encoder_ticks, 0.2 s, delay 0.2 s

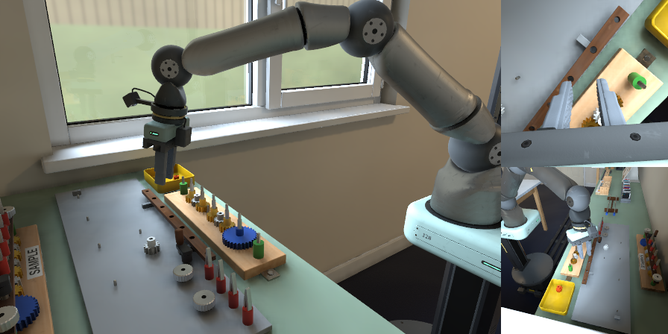R joints 23 46 -9 61 4 64 17, 644 -328 889, 11 -12 -99, -73 -69 1, 26. Torso joints 385. Camera 863 333 1143, -52 -79 -33, -84 55 0
2305,2568,1941,2745,2092,2781,2237,26,385

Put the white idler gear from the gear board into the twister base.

2234,2587,1974,2718,2077,2784,2214,26,385
